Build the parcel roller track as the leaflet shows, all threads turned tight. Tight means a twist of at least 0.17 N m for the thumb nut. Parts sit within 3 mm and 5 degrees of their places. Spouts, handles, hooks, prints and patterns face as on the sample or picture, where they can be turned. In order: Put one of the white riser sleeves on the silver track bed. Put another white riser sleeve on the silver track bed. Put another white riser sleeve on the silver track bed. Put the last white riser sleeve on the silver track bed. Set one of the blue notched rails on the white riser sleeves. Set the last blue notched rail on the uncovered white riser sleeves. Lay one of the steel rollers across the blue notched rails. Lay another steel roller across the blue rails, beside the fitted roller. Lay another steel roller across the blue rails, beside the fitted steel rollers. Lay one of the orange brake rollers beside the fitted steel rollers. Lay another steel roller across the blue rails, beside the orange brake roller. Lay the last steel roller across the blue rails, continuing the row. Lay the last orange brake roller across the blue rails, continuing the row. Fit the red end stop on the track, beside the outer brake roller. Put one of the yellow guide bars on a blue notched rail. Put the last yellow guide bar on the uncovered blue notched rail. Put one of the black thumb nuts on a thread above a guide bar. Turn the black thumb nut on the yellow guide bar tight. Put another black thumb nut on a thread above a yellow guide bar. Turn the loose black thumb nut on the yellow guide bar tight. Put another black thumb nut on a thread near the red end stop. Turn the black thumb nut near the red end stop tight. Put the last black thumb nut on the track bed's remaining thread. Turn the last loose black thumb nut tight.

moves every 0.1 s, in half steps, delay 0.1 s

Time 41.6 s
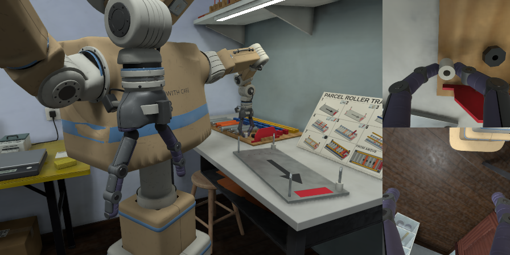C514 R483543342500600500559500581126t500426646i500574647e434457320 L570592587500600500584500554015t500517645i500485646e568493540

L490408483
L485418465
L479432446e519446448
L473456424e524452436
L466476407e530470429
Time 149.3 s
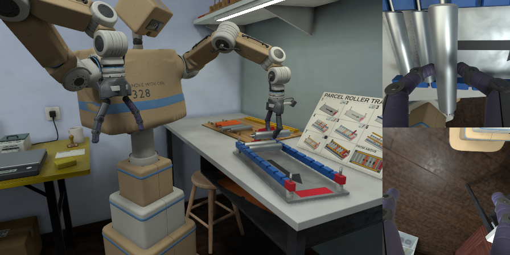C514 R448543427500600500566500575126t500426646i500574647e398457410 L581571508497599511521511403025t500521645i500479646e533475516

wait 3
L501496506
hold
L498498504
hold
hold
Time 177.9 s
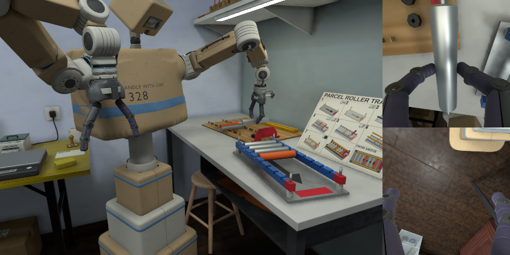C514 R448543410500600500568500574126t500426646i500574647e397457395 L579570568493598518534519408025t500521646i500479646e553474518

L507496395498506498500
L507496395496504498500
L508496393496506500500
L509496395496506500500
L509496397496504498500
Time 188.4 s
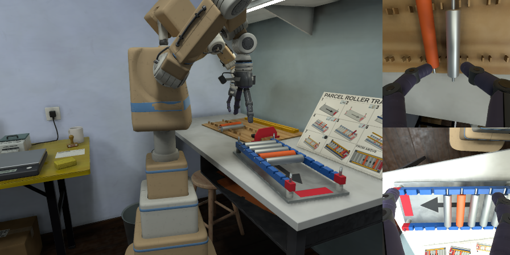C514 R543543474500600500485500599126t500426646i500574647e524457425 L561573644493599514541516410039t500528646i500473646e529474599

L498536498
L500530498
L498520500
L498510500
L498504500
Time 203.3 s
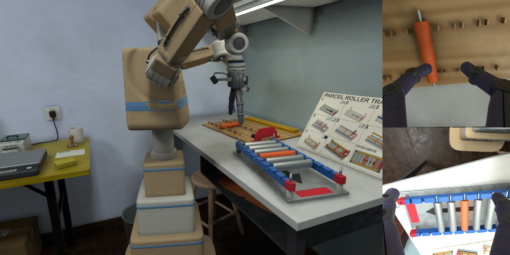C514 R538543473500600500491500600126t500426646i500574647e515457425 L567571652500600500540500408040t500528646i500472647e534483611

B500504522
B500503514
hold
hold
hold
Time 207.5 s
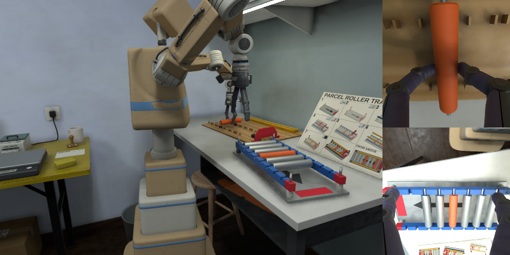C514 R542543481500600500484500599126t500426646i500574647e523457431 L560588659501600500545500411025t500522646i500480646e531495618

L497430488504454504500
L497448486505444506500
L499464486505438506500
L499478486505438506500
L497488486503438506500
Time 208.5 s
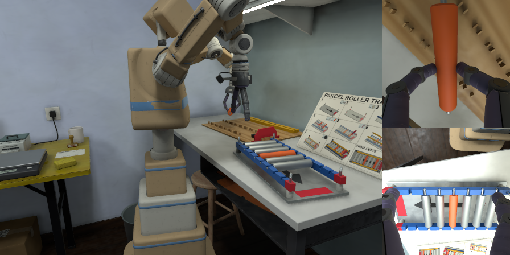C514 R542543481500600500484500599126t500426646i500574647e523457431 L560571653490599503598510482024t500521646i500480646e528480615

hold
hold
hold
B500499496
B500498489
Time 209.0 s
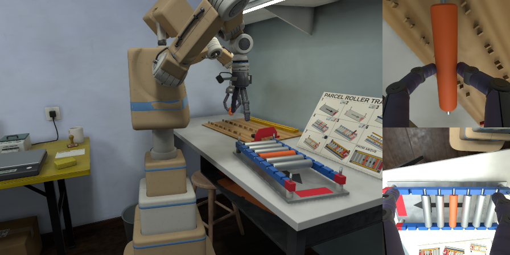C514 R542543480500600500484500599126t500426646i500574647e523457431 L560571652490599502598511486024t500521646i500480646e528480616

B500496480
B500495472
B500493463
B499492455
B499490449
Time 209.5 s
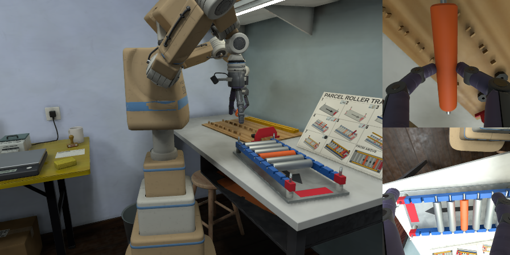C514 R536543470500600500494500600126t500426646i500574647e514457424 L572571640490599503596511476024t500521646i500480646e534480608

B500489443
B500488436
B499488432
B499486428
B499485423
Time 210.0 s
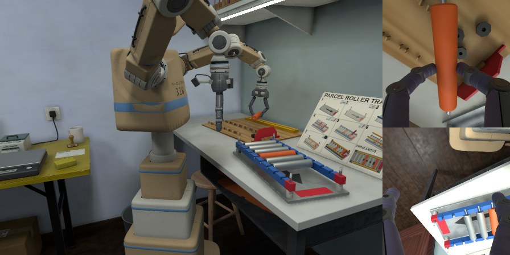C514 R519543449500600500517500598126t500426646i500574647e487457410 L593571606491599505588511454024t500521646i500480646e549480585

B499485420
B498485417
B498484416
B499484417
B499485419
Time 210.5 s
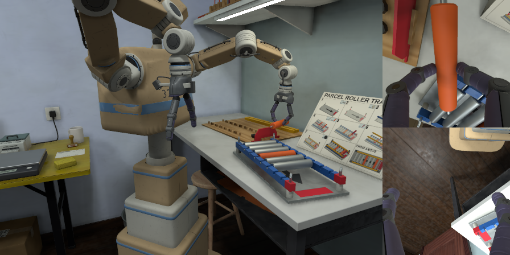C514 R489543429500600500546500589126t500426646i500574647e448457401 L607571555493599508570511430024t500521646i500480646e559480549

B499485420
B499485421
B499486425
B499487430
B499488434
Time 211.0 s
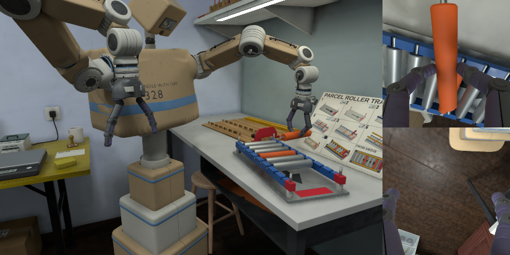C514 R456543418500600500570500571126t500426646i500574647e408457404 L606571505496599510547511412024t500521646i500480646e558480513

B499489440
B499490445
B499491452
B500492460
B500493467
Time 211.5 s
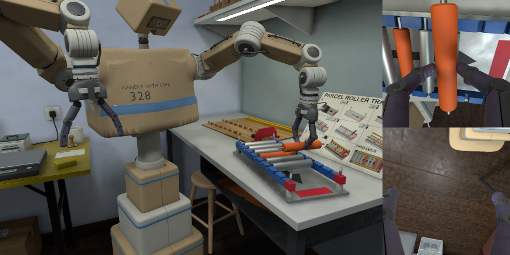C514 R431543417500600500583500555126t500426646i500574647e380457413 L596571471498599511527511404024t500521646i500480646e550480487

B500495475
B500497484
B500499492
hold
hold
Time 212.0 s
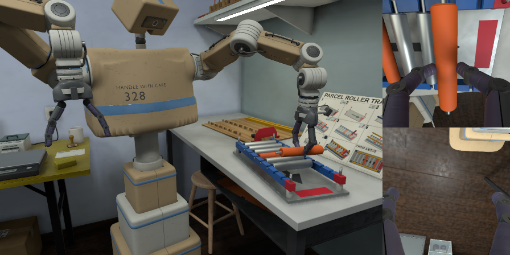C514 R423543417500600500587500549126t500426646i500574647e370457418 L591571460499599511521511403024t500521646i500480646e546480478

hold
hold
L496508498500500496500
L491520495501502494500
L491530495501502494500
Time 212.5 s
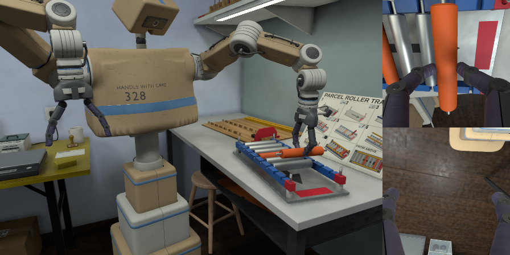C514 R424543418500600500587500549126t500426646i500574647e370457418 L591573459500599511521510403024t500521646i500480646e545480477

L494536497502502496500
L498538498
L498536500
L498530502
L498526504
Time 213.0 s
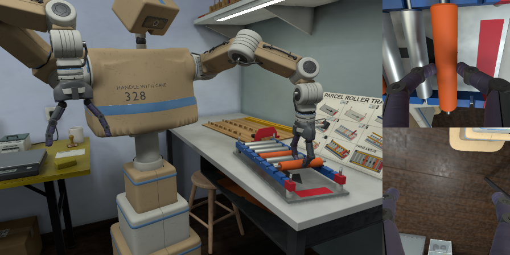C514 R424543417500600500587500549126t500426646i500574647e371457418 L590583458502599512520511403024t500521646i500480646e544487475

L498518504
L500514502t500485494i500522491
L500510502t500495499i500508498
L498506502t500501500i500499500
Lt500503500i500497500
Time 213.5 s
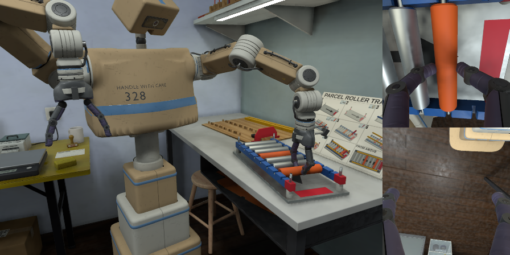C514 R424543417500600500587500549126t500426646i500574647e370457418 L591588458503599512520511403025t500521646i500479647e545491474

Lt500505500i500496500
hold
Lt500502500
Li500498500
hold
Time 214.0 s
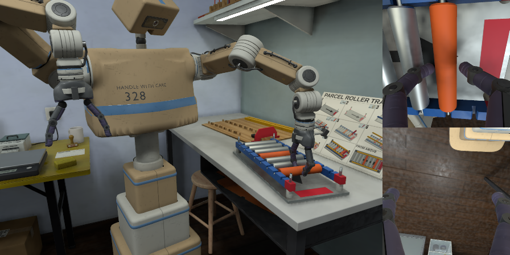C514 R424543417500600500587500549126t500426646i500574647e371457418 L590588458503599512520511403034t500526646i500475647e545491474

Lt500501500
L500496504
L500484504
L498470504
L499450512
L500436524500498500500t500495500i500506500
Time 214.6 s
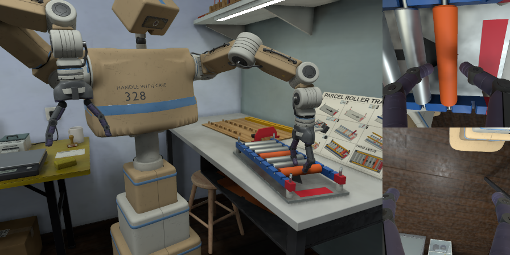C514 R424543417500600500587500549126t500426646i500574647e371457418 L590584459503599512520511403036t500527646i500474647e544489474

L500438546498496500500
L502448570498496500500t500495500i500506500
L504468590498496500500t500495500i500505500
L505484604498494502500t500497499i500505498e505480510
L506494612498494502500t500491497i500514495e517486513
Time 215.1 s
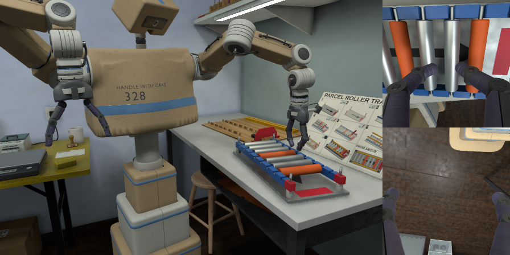C514 R424543417500600500587500549126t500426646i500574647e371457418 L591572475503600509523508403022t500520646i500481647e539479475

L506498614498494502500t500497499i500506498e525492514
L506498612498494500500t500493498i500511497e534496517
L506498610498492500500t500503502i500493503
L506498610500492500500
L506500612500494500500
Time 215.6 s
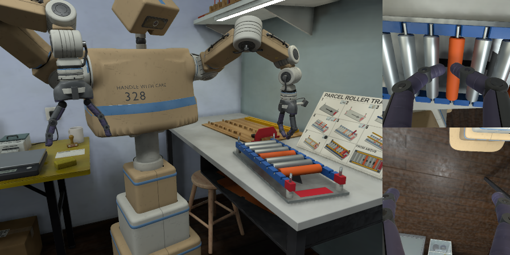C514 R424543418500600500587500549126t500426646i500574647e371457418 L593571505501600506530506405010t500515645i500489645e547476480

L504498612498494500500
L504498610498494500500
L506498610498494500500
L506498612498494500500e567500570
L504498612498494500500e561496577
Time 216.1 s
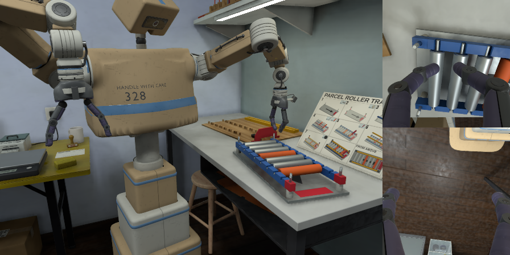C514 R424543418500600500587500549126t500426646i500574647e371457418 L595572535501600504535504406019t500518646i500483647e564476492

L504498612498494500500
L504498612498494500500
L504498612498494500500
L504498610498494500500
L503500606498494500500
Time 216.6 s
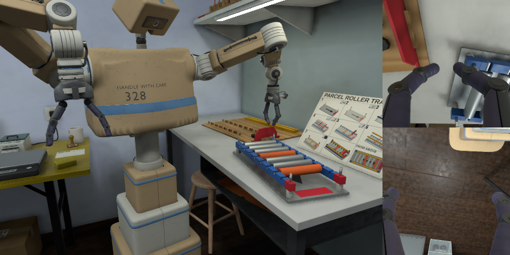C514 R424543418500600500587500549126t500426646i500574647e371457418 L596572565500600501540501408019t500518646i500483647e579477517

L502504594498494500500
L503506576500494498500
L500510550
L498512526
L499508510
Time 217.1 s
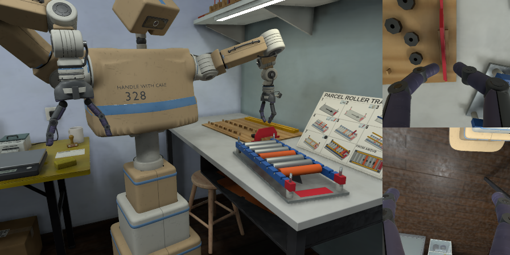C514 R424543418500600500587500549126t500426646i500574647e371457418 L597575585500600500544500410019t500518646i500483647e584480538

L498502504500500500500
L498498502
hold
hold
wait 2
L498496498
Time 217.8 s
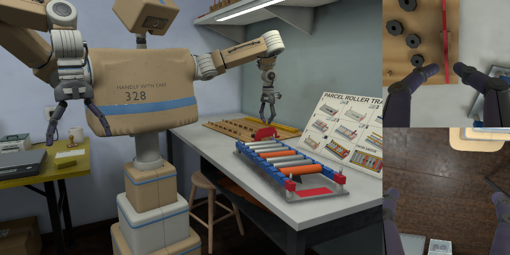C514 R424543418500600500587500549126t500426646i500574647e371457418 L597576586500600500544500410019t500518646i500483647e585481540

L496496498
L496496498
hold
hold
hold
L496510502
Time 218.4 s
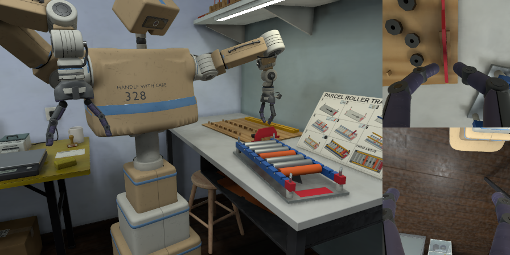C514 R424543418500600500587500549126t500426646i500574647e371457418 L597575585500600500544500410019t500518646i500483647e585481539

L494524505500498498500
L496536504
L498540502
L496536500
L498526500t500495500i500505500
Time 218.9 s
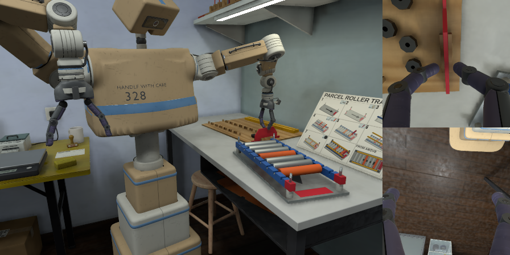C514 R424543418500600500587500549126t500426646i500574647e371457418 L597584586500600500545500411019t500518646i500483647e586485541

L498514500
L498506500t500495500i500505500
Lt500495500i500505500
Lt500495500i500505500
Lt500495500i500505500
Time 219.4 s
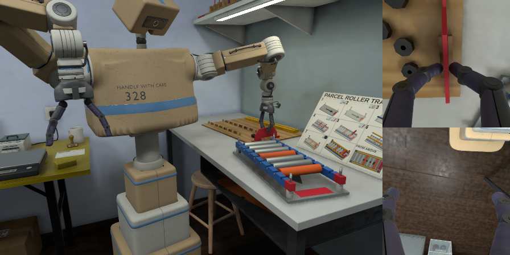C514 R424543418500600500587500549126t500426646i500574647e371457418 L597588586500600500545500411006t500511646i500489647e586487542

Lt500499500i500501500
Lt500493496i500513494
Lt500485492i500524487
L496496502t500479488i500531481
L496486502t500480489i500529482
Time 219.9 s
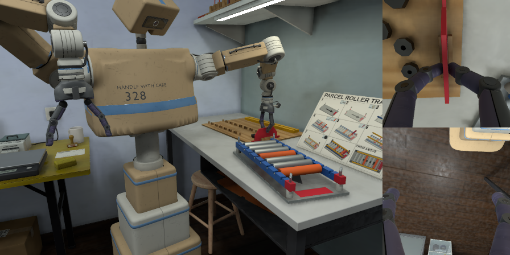C514 R424543418500600500587500549126t500426646i500574647e371457418 L597588586500600500545500411000t500508645i500492646e586487542

L498470500i500529482
L498450498
L495434494
L496424482e485454471
L497422466500502500500e482452457
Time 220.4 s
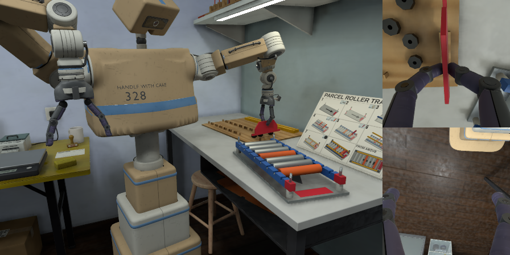C514 R424543418500600500587500549126t500426646i500574647e371457418 L597576585501600500545500411000t500508645i500492646e585483539

L495436444500504502500
L495454422500504502500
L496476408500504500500
L495488398500506500500
L493494396500506502500
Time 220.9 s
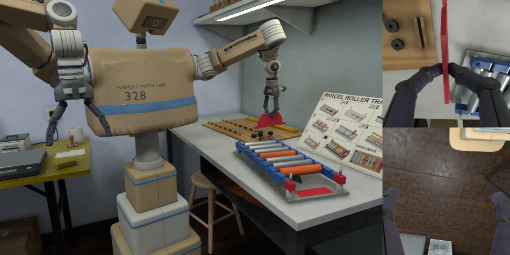C514 R424543418500600500587500549126t500426646i500574647e371457418 L597564565501600501542500409000t500508645i500492646e579473522

L493496398500506502500
L495498398498506500500
L495498396498506500500
L495496396500506500500
L495496394500506500500
